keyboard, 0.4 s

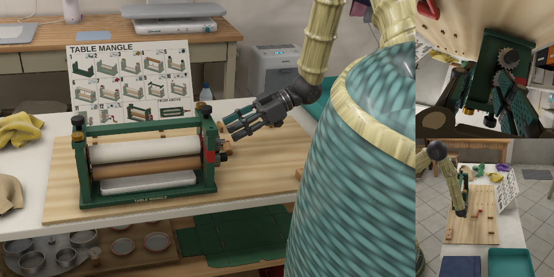R 84 558 1065, -88 43 -21, 22 -2 -97, 39. Base. Camera 706, 1 49 87, 100 -2 0

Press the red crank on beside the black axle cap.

> a7 f12 w33 i2 e1 l17 z9
